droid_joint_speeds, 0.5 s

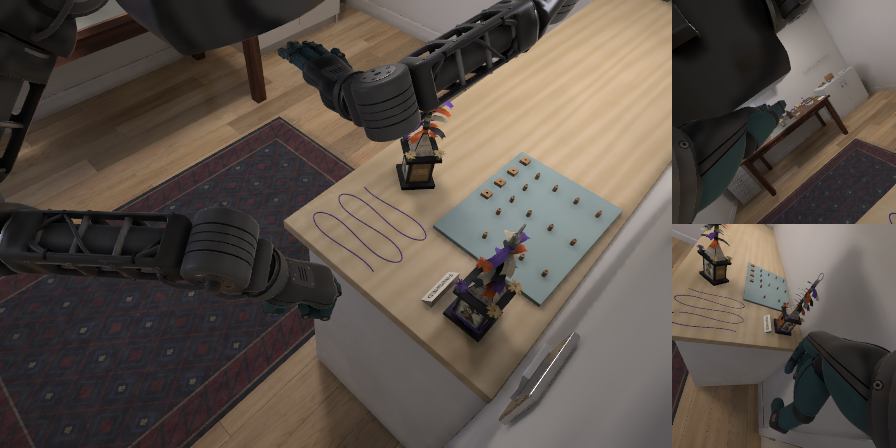R joints -5 51 -19 127 56 -68 -21, 360 -207 1033, -8 -9 -99, 50 85 -12, 26, tips 16 14 113, 17 66 108, 6 44 74, -10 40 66. L joints 75 17 -99 111 136 -93 -99, 162 22 1179, -46 11 -88, 86 -19 -47, 30, tips 55 -104 74, 26 -143 97, 4 -153 102, -17 -145 97. Torso joints 566. Base. Camera 603 -380 1612, -44 44 -79, 69 72 1

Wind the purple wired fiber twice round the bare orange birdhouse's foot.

[0.15, -0.45, -0.65, -0.28, -0.39, 0.12, -0.29, 0.92, 0.004, 0.029, 0.001, 0.000, 0.001, 0.001, 0.000, 0.000, 0.000, 0.000, 0.000, 0.000, 0.00, 0.00, 0.00, 0.00, 0.00, 0.00, 0.00, 0.69, 0.000, 0.000, 0.000, 0.000, 0.000, 0.000, 0.000, 0.000, 0.000, 0.000, 0.000, 0.000, 0.000, 0.000, 0.000, 0.000]
